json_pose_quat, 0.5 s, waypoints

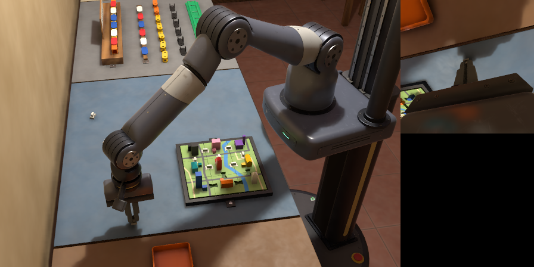R 648 165 877, 0 0 -100, 99 -15 0, 5. Base. Camera 753 916 1768, -27 -71 -64, -93 36 -1
{"arm": {"position": [0.648, 0.165, 0.877], "rotation": [0.001, -0.757, -0.653, 0.000], "gripper": 0.005}, "base": [0.000, 0.000, 0.000]}

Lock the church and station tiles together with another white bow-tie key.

{"arm": {"position": [0.469, 0.126, 0.948], "rotation": [0.004, -0.772, -0.635, -0.001], "gripper": 0.000}}
